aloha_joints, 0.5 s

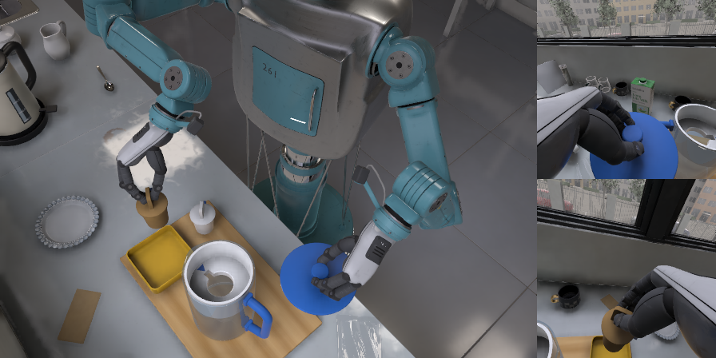R joints 108 15 -91 96 -124 90 -50, 574 -7 1103, 29 35 -89, 77 -64 -1, 3, tips 15 37 123, 21 55 125, 4 56 125. L joints 34 38 13 121 51 -99 53, 501 332 1082, 23 -54 -81, -91 -42 3, 23, tips 16 -26 124, 22 -65 125, 4 -62 125. Torso joints 306. Camera 862 456 1860, -48 -33 -81, -59 81 3
[0.585, 0.665, 0.235, 2.113, 0.897, -1.727, 0.932, 0.24, 0.016, -0.026, 0.124, 0.022, -0.065, 0.125, 0.004, -0.062, 0.125, 1.892, 0.258, -1.592, 1.678, -2.157, 1.574, -0.867, 0.03, 0.015, 0.037, 0.123, 0.021, 0.055, 0.125, 0.004, 0.056, 0.125, 0.306]

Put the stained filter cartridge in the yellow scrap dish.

[0.585, 0.665, 0.235, 2.114, 0.896, -1.728, 0.933, 0.09, 0.018, -0.045, 0.119, 0.021, -0.052, 0.122, 0.004, -0.057, 0.123, 1.694, 0.139, -1.744, 1.580, -2.298, 1.682, -0.499, 0.00, 0.016, 0.050, 0.118, 0.020, 0.047, 0.121, 0.004, 0.052, 0.123, 0.306]
